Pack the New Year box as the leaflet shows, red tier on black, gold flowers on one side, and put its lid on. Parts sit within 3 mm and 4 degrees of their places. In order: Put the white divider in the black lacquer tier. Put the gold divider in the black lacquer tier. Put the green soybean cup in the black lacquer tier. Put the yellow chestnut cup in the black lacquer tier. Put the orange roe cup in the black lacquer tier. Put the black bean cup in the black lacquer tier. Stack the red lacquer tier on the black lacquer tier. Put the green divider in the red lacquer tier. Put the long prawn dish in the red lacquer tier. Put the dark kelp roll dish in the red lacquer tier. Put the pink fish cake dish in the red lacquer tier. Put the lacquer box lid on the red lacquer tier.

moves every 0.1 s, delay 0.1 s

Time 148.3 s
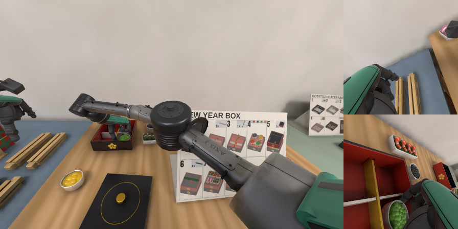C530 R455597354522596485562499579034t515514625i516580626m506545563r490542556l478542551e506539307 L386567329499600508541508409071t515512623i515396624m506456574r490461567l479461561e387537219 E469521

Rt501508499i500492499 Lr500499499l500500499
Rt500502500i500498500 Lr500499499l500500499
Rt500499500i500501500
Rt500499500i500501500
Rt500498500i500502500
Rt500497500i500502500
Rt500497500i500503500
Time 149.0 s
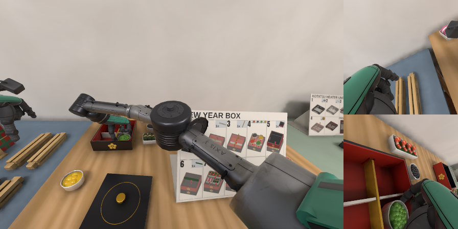C530 R455597354522596485562499579040t515510625i515584626m506545563r490542556l478542551e506539307 L386567329499600508541508409071t515512623i515396624m506456574r490460566l479461560e387537219 E469521

Ri500502500m500499504r500499502l500499502
R500497499m500498507r500498506l500499503 L503501498500501500500t500490502i499504501
R500489500m500498507 L510504494500503498500t500489502i499509501
R501477500m500500506l501499505 L520509489500505497500i500512501
R502463498m500501504r500500502l501499504 L532515483500508495500t500495500i500508499
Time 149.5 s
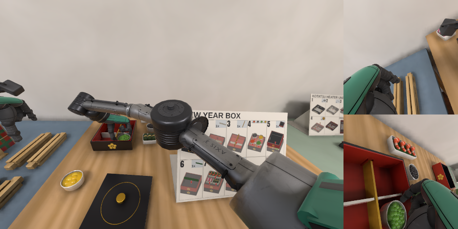C530 R455593354522596485562499579040t515509624i515585626m506543571r490540562l478540555e507538308 L390569327501600508538507408056t515502625i515406627m506456574r490460566l479461560e387538217 E469521

R504454494500499501500m500501503r500500502l501499504 L540520477499511493500t500496500
R508452486501496502500r500500502e525469514 L545521475499513492500t500496500i500499499
R513454479502493504500r500500502e537460517 L547522474499514492500t500496500i500502500
R518456473502491505500r500500502l500500501e543451513 L549523474499514492500t500498500i501500500
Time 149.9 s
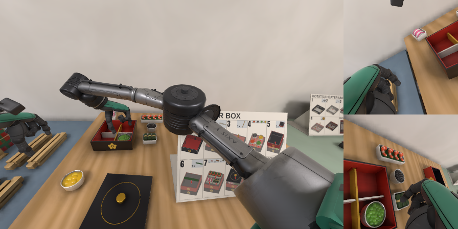C530 R457577351521597487559499581041t515508624i515585626m506544574r490540564l479539559e512530311 L404576319510599507525504403050t515498625i515409625m506456574r490460566l479461560e385542211 E469521

R520456470501490505500e541448505 L548523474499513492500e499506488
R520456468501490505500e539447497 L545521475499512492500i500499500
R519457468501490505500e536449490 L540519478499511493500
R519456469501491505500e535447482 L531514483500509494500
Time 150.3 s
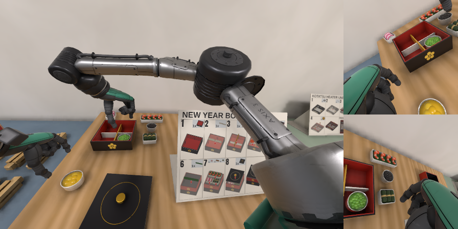C530 R465558338513599493546500589041t515508624i515585626m506544574r490540566l479539560e532505313 L425586308522598503507502400049t515497624i515410625m506456574r490460566l479461560e384545203 E469521

R520457469501491505500e534450476 L521511489500506496500
R520455470502491505500e535458477 L510504495500503498500
R519457470502491505500e535472483
R518459471501491504500e532482488
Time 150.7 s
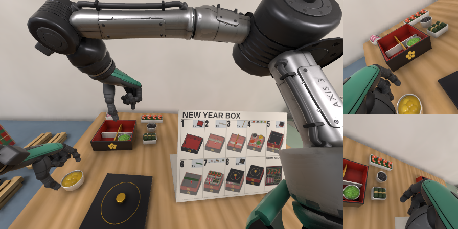C530 R472541326507600498534499594041t515508624i515585626m506544574r490540566l479539560e546489305 L431589305525597502501501400049t515497624i515410625m506456574r490460566l479461560e384546202 E469521

R516464475501492504500e528488490
R512472481501494503500
R508482488501496502500
R504492494
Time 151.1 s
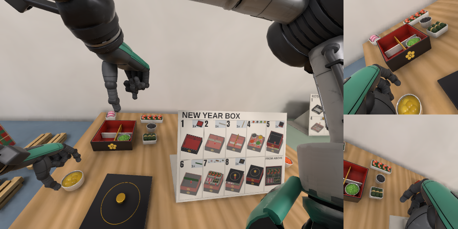C530 R477530318502600500526499597041t515508624i515585626m506544574r490540566l479539560e555485301 L430589305525597501501501400049t515497624i515410625m506456574r490460566l479461560e384546202 E469521

R501497498
hold
hold
L499505500
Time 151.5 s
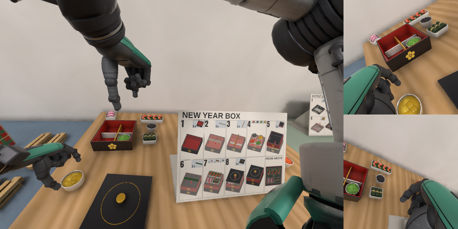C530 R477529318502600500525499597041t515508624i515585626m506544574r490540566l479539560e555485301 L431589305525597501501501400049t515497624i515410625m506456574r490460566l479461560e384546202 E469521

L498512500
L498519500
L499522500t500498500i500503500
L500519500t500497500i500504500
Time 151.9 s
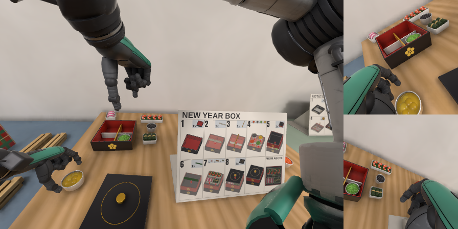C530 R477529318502600500525499597041t515508624i515585626m506544574r490540566l479539560e555485301 L430594305525597501501501400049t515497624i515410625m506456574r490460566l479461560e384548202 E469521

L500514499t500492500i500509500m500500497r500500498l500500498
L500507500t500499500i500502500m499500500r500500499l501500500
Li500498500m500500501r500500501l500500501
L500500500r500500501
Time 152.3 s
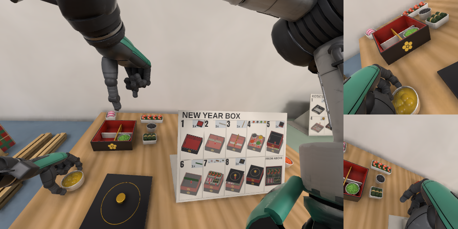C530 R477529318502600500525499597041t515508624i515585626m506544574r490540566l479539560e555485301 L430599305525597501501501400042t515493625i515415625m506456574r490460566l479461559e384550202 E469521

Lt500498500i500504500
Lt500492500i500511500
Lt500489500i500511500
Lt500490500i500501500
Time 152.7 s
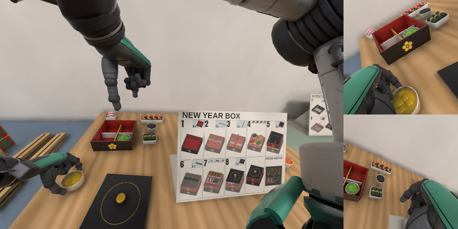C530 R477529318502600500525499597041t515508624i515585626m506544574r490540566l479539560e555485301 L430599305525597501501501400036t515489625i515421625m506456574r490460566l478461560e384550201 E469521

Lt500498500i500503500m500500499l501500499
Lt501495499i501509499m500500497r500500497l501500497
Lt501493499i502514498
Lt500491499m500500497r500500497l501500497
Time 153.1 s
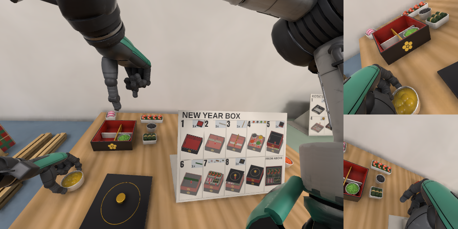C530 R477529318502600500525499597041t515508624i515585626m506544574r490540566l479539560e555485301 L430599305525597501501501400035t515489624i515422625m506456572r490460564l479461557e384550201 E469521

Lt501487499i501512499m500500497r500500497l501500497
Lm500500497
Lt501486499m500500497r500500497l500500498
Lm500500497r500500497l500500498
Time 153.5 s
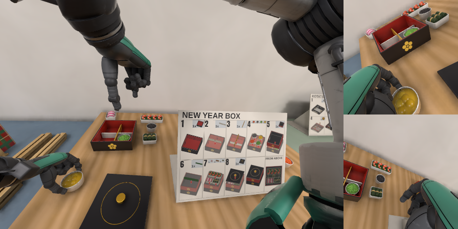C530 R477529318502600500525499597041t515508624i515585626m506544574r490540566l479539560e555485301 L430599305525597501501501400035t515489624i515422625m506456569r490460561l479461555e384550201 E469521

L500494500
L500484500t501487499m500500497r500499498l500499498
L501470504
L503458510
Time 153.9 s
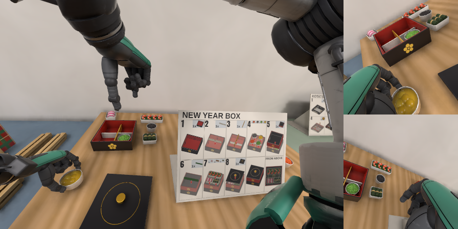C530 R477529318502600500525499597041t515508624i515585626m506544574r490540566l479539560e555485301 L430593305525597502502501400035t515489624i515422626m506456565r490460558l479460552e384549202 E469521

L506456518500498500500m500499498r500499498l500499499
L508464525500495500500
L510475529500491499500
L510485530500486500500r499498499l500499499e507492533
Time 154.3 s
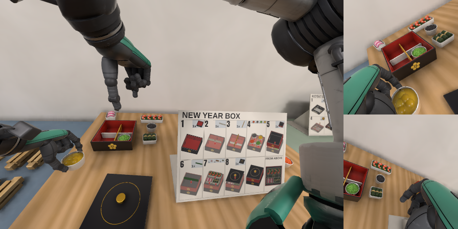C530 R477529318502600500525499597041t515508624i515585626m506544574r490540566l479539560e555485301 L433579314526597503508501400035t515489624i515422626m506455563r490459556l478459551e385545212 E469521

L512491535500482500500e511493538
L515496542500480500500e517495546
L517498550501480500500e524496552
L518500553501480500500e530496554
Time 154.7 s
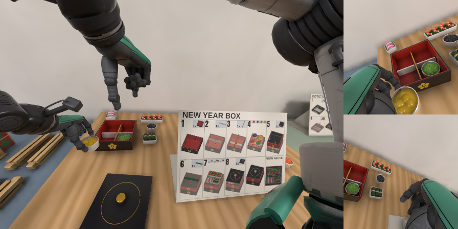C530 R477529318502600500525499597041t515508624i515585626m506544574r490540566l479539560e555485301 L437577328525597508529500404035t515489624i515422626m506455563r490457556l478458550e389543224 E469521

L519499555501480501500e536495554
L519500555501479501500e542495552
L519500555501479501500e549494550
L519500556501479500500e557493547
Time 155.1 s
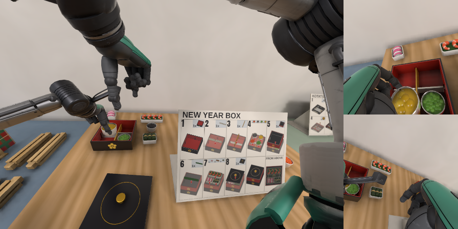C530 R477529318502600500525499597041t515508624i515585626m506544574r490540566l479539560e555485301 L445577353521597515557500418035t515489624i515422626m506455563r490457556l478458550e408540250 E469521

L518500552501480500500e562492541
L516500545501482501500e564488534
L511504533501485501500e556490523
L507509520502490501500e539497514
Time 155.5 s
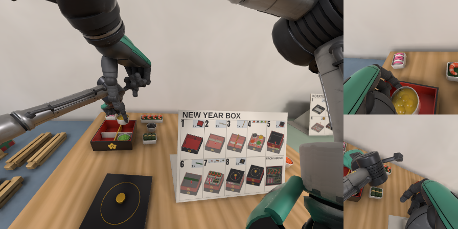C530 R477529318502600500525499597041t515508624i515585626m506544574r490540566l479539560e555485301 L452578371517597519575499434035t515489624i515422626m506455563r490457556l478458550e433536264 E469521

L502511509502494501500
L500507503
L499503501500499500500
L500500500
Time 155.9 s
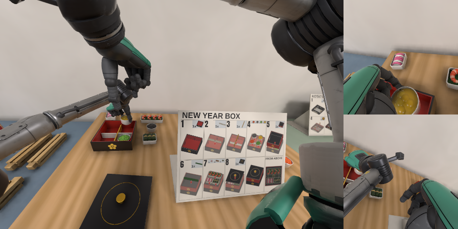C530 R477529318502600500525499597041t515508624i515585626m506544574r490540566l479539560e555485301 L452581374515597521579501439035t515489624i515422626m506455563r490457556l478458550e439538266 E469521

hold
hold
hold
L499499500
hold
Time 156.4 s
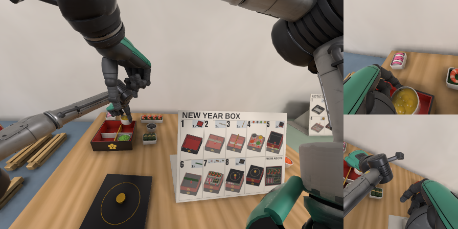C530 R477529318502600500525499597041t515508624i515585626m506544574r490540566l479539560e555485301 L452581374516597521579500439035t515489624i515422626m506455563r490457556l478458550e439538266 E469521

hold
hold
L500506499
L500515499501500501500
L500525499
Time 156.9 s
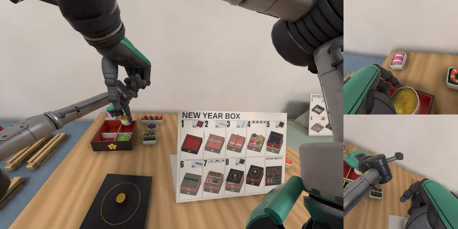C530 R477529318502600500525499597041t515508624i515585626m506544574r490540566l479539560e555485301 L452584374515597521579501439035t515489624i515422626m506455563r490457556l478458550e438539266 E469521

L500529500
L500527499
L500521500
L500515500
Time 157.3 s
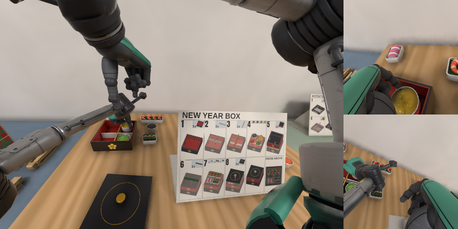C530 R477529318502600500525499597041t515508624i515585626m506544574r490540566l479539560e555485301 L452595373515597522579502439035t515489624i515422626m506455563r490457556l478458550e439544266 E469521

L500512500
L500506499
hold
hold
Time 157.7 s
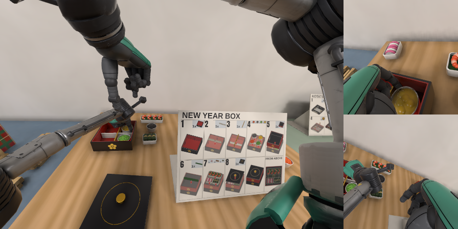C530 R477529318502600500525499597041t515508624i515585626m506544574r490540566l479539560e555485301 L452598373515597522579502439035t515488624i515422626m506455563r490457556l478458550e439546266 E469521

hold
L500500500t501494500i500506500
Lt499500500i500501500
Lt500501500i500499500
Lt500502500i500499500
Lt500502500i500498500
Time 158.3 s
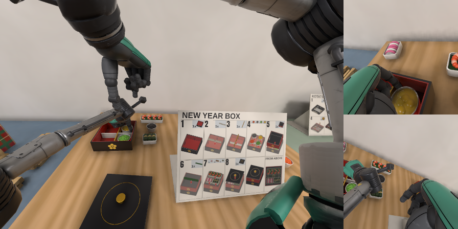C530 R477529318502600500525499597041t515508624i515585626m506544574r490540566l479539560e555485301 L452598374515597522579502439038t515491624i515420626m506455563r490457556l478458550e439546266 E469521

Lt500503500i500497500
hold
Lt500500499i500497500m500501505r500501502l500501501
L501495500t500499500m500500506r500502506l501502505
L500487500m500500506r500501505l501503505
L500474499m500500506r500501503l501501505
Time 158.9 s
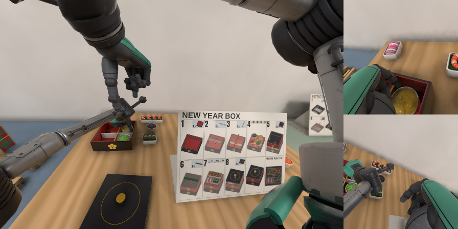C530 R477529318502600500525499597041t515508624i515585626m506544574r490540566l479539560e555485301 L452596374515597522579502439041t515492624i515416626m506456569r490459560l478460555e439545266 E469521

L498462499m500501505r500502504l500500503e494480500
L495454497l500500503e491475499
L489450494m500500502
L484450490r500500502
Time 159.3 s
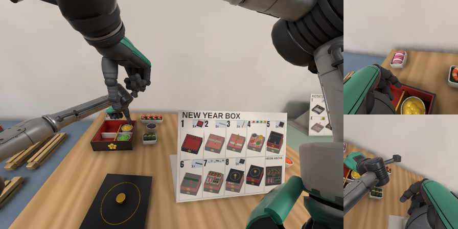C530 R477529318502600500525499597041t515508624i515585626m506544574r490540566l479539560e555485301 L451582373515597522579502439041t515492624i515416626m506457573r490461564l478461558e437539266 E469521

L480452488499500500500r500499501l501500501
L479453488r500499501
L478452488r500499501
L480453488
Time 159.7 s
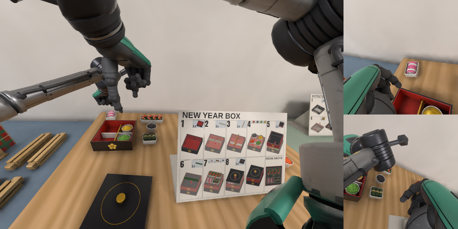C530 R477529318502600500525499597041t515508624i515585626m506544574r490540566l479539560e555485301 L442560368515597521579502439041t515492624i515416626m506456574r490460566l479461559e428529262 E469521

L481457488e489479492
L485465490e493482494
L488473493e496486495
L493484496
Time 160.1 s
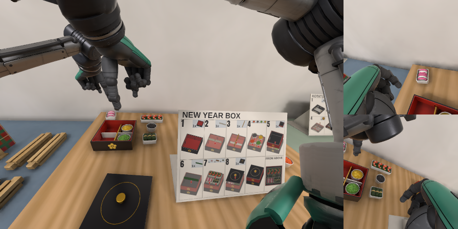C530 R477529318502600500525499597041t515508624i515585626m506544574r490540566l479539560e555485301 L436545364515597521579502439041t515492624i515416626m506456574r490460566l479461559e424522259 E469521

hold
hold
hold
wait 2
B500500497
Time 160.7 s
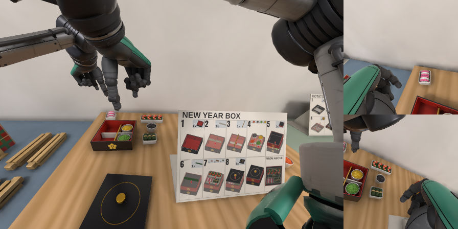C530 R477529318502600500525499597041t515508624i515585626m506544574r490540566l479539560e555485301 L435544364515597521579501439041t515492624i515416626m506456574r490460566l479461559e424521258 E469521

B500499488
B500496474
B499494459
B498492446
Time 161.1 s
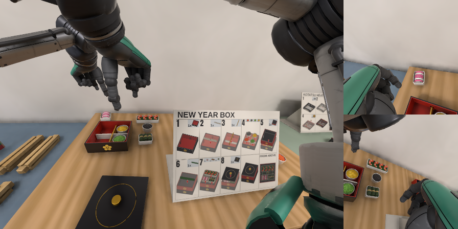C530 R477529318503600500525499597041t515508624i515585626m506544574r490540566l479539560e554485302 L435544364515597521579501439041t515492624i515416626m506456574r490460566l479461559e424521257 E469521

B498491436
B498489428
B498489421
B497488418
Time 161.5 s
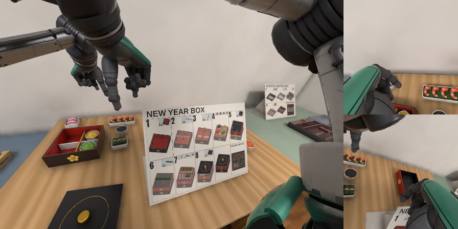C530 R477529318502600500525499597041t515508624i515585626m506544574r490540566l479539560e555485301 L435544364515597521579501438041t515492624i515416626m506456574r490460566l479461559e424521258 E469521

B497488418
B497488422
B498490427
B498491436
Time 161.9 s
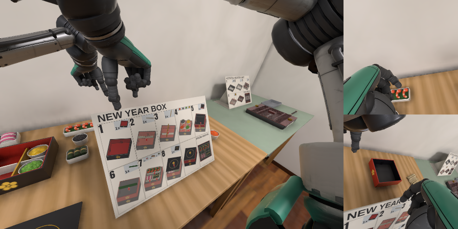C530 R477529318502600500525499597041t515508624i515585626m506544574r490540566l479539560e552485302 L435544364514597521579501438041t515492624i515416626m506456574r490460566l479461559e422521256 E469521

B498492446
B499494459
B500496473
B500498487
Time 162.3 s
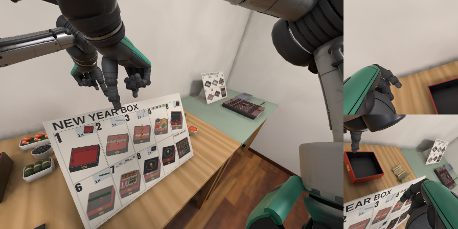C530 R477529318502600500525499597041t515508624i515585626m506544574r490540566l479539560e555485301 L435544364514597521579502439041t515492624i515416626m506456574r490460566l479461559e423521258 E469521

B500499490
B501498482
B502496467
B503493454
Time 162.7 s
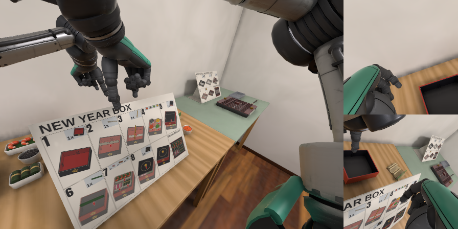C530 R477529318503600500525499597041t515508624i515585626m506544574r490540566l479539560e556485302 L435544364515597521579501439041t515492624i515416626m506456574r490460566l479461559e425521259 E469521

B504492442
B504490432
B504490424
B504489420
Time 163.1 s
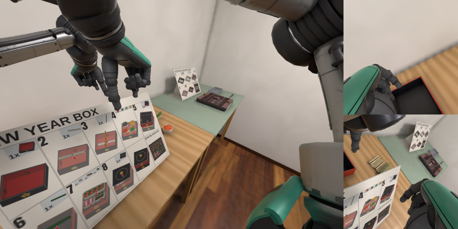C530 R477529318502600500525499597041t515508624i515585626m506544574r490540566l479539560e555485301 L435544364515597521579501438041t515492624i515416626m506456574r490460566l479461559e424521258 E469521

B505489419
B505489420
B505489423
B504490430
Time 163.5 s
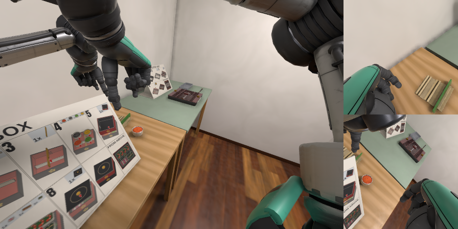C530 R477529318502600500525499597041t515508624i515585626m506544574r490540566l479539560e555485301 L435544364515597521579501438041t515492624i515416626m506456574r490460566l479461559e424521258 E469521

B503492440
B502494452
B502495465
B502497479
